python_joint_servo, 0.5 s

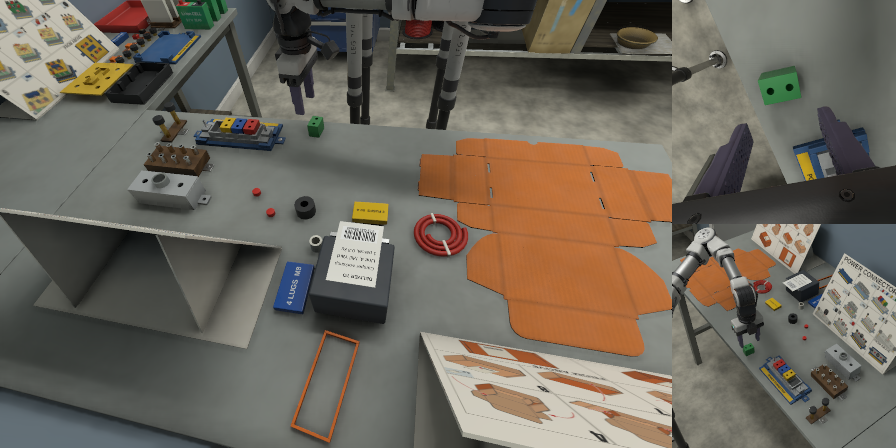R joints -29 105 80 134 72 87 -9, 495 -217 88, 0 0 -100, 99 -12 0, 58. Torso joints 562. Base. Camera 1146 6 524, -57 -16 -81, -18 98 -7
arm.servo_j([-0.511, 1.831, 1.394, 2.340, 1.263, 1.510, -0.152])
arm.gripper.move(0.058)
torso.move(0.562)
base.move(0.000, 0.000, 0.000)

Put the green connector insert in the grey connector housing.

arm.servo_j([-0.514, 1.814, 1.437, 2.361, 1.310, 1.485, -0.159])
